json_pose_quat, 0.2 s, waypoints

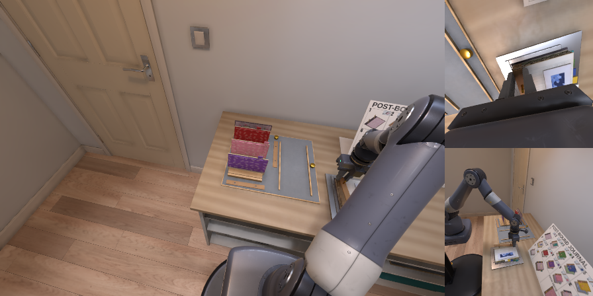R 516 -224 56, 0 -1 -100, 0 -100 1, 19. Base. Camera 15 170 731, 62 14 -77, 22 -97 0
{"arm": {"position": [0.516, -0.224, 0.056], "rotation": [0.004, 1.000, 0.001, -0.001], "gripper": 0.019}, "base": [0.000, 0.000, 0.000]}

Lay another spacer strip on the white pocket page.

{"arm": {"position": [0.517, -0.224, 0.054], "rotation": [0.005, 1.000, 0.000, 0.002], "gripper": 0.034}}
